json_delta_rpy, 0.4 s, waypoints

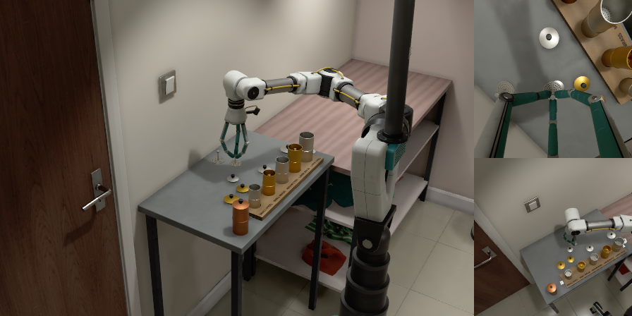R 599 -143 105, 1 1 -100, -33 94 1, 6, tips 0 -10 198, 8 5 199, -8 5 198. Base. Camera -365 1523 1223, 43 -75 -51, -87 -50 0

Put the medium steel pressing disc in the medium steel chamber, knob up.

{"arm": {"position": {"x": -158.8, "y": -48.8, "z": 68.1}, "rotation": {"roll": 1.3, "pitch": 1.2, "yaw": 0.0}, "grip": 0.00, "thumb": {"thumb_x": 0.0, "thumb_y": 12.8, "thumb_z": -5.0}, "index": {"index_x": -16.4, "index_y": -10.6, "index_z": -8.2}, "middle": {"middle_x": 16.6, "middle_y": -9.6, "middle_z": -7.7}}, "base": {"forward": 0.0, "left": 0.2, "turn_left": 0.0}}
